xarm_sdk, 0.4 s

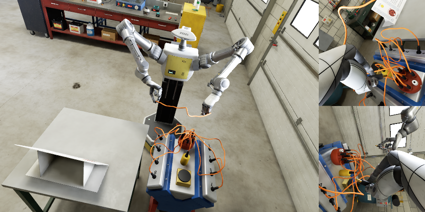R 624 -132 343, 69 18 -70, -10 98 15, 0, tips 17 39 134, 19 59 135, 7 48 68, -11 46 60. L 658 220 344, 10 9 -99, -80 60 -3, 0, tips 17 -41 133, 17 -62 134, 7 -48 68, -11 -46 60. Base. Camera 1638 -109 1200, -75 1 -66, -12 98 14
right.set_servo_cartesian([623.5, -132.4, 343.2, 168.2, 44.5, 177.7])
right.set_gripper_position(0)
right.move_thumb(16.6, 38.6, 133.5)
right.move_index(18.5, 58.8, 134.7)
right.move_middle(7.0, 48.3, 67.7)
right.move_ring(-10.8, 46.2, 60.0)
left.set_servo_cartesian([658.4, 219.6, 343.6, -178.5, 7.7, -126.6])
left.set_gripper_position(0)
left.move_thumb(17.1, -41.0, 133.0)
left.move_index(17.5, -61.6, 134.2)
left.move_middle(7.5, -48.1, 67.7)
left.move_ring(-11.1, -46.1, 60.4)
base.move(0.0, 0.0, 0.0)

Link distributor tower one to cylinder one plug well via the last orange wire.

right.set_servo_cartesian([622.1, -122.3, 340.9, 162.5, 35.7, 172.8])
right.move_thumb(17.6, 71.6, 117.5)
right.move_index(23.7, 27.7, 117.4)
right.move_middle(7.0, 48.3, 68.5)
right.move_ring(-10.8, 45.4, 60.6)
left.set_servo_cartesian([648.4, 256.6, 330.9, -176.0, 8.6, -126.3])
left.set_gripper_position(3)
left.move_thumb(18.1, -72.0, 118.0)
left.move_index(23.4, -32.2, 119.1)
left.move_middle(7.4, -47.6, 68.5)
left.move_ring(-11.1, -45.4, 60.8)
base.move(0.0, 0.1, 0.0)
